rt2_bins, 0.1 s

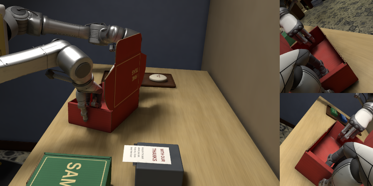R 622 -127 41, 1 -2 -100, 0 100 -2, 3, tips 17 40 134, 27 60 134, 6 59 132, -11 47 60. L 633 106 39, 2 3 -100, 8 100 3, 16, tips 16 -35 134, 25 -67 134, 7 -67 134, -11 -46 60. Base. Camera 1029 -963 473, -25 90 -35, 96 29 6

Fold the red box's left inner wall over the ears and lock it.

0 128 128 128 128 128 128 255 128 128 129 128 128 128 128 128 128 128 128 128 128 128 130 128 128 128 255 128 128 128 128 128 128 128 128 128 128 128 128 128 128 128
